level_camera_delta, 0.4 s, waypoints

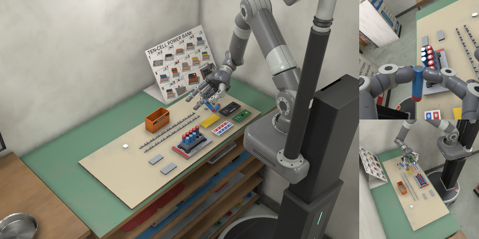R 114 1085 1449, -51 38 -77, -59 49 64, 10, tips 0 -18 157, 30 94 176, 0 15 160, -30 97 176. Base. Camera 1278, 0 63 77, 100 0 0

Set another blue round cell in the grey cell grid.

R480530430512485573490t500509495m500486492r500500500 B500500500
